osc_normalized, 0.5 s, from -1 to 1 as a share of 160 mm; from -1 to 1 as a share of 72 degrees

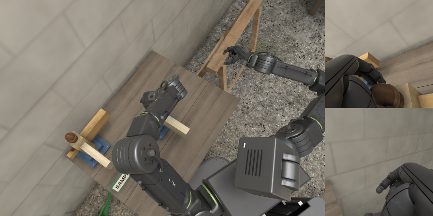R 522 -292 236, 41 49 -77, 85 -51 13, 23, tips 12 15 104, 13 64 105, 6 37 62, -8 33 55, -18 33 50. L 498 118 273, 0 0 -100, -66 -75 0, 33, tips 13 -13 104, 20 -57 105, 5 -59 105, -8 -34 55, -18 -33 50. Base. Camera 142 232 1147, 33 -15 -93, -53 -85 -6

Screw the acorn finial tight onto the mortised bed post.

[0.002, 0.003, 0.000, 0.000, 0.000, 0.000, 0.43, 0.000, 0.000, 0.000, 0.000, 0.000, 0.000, 0.000, 0.000, 0.000, 0.000, 0.000, 0.000, 0.000, 0.000, 0.000, -0.004, 0.000, -0.007, 0.001, 0.000, -0.761, 0.60, 0.002, -0.062, -0.021, -0.005, 0.038, -0.016, 0.000, 0.042, -0.019, 0.000, 0.005, -0.015, 0.005, 0.000, -0.017, 0.000, 0.000, 0.000]
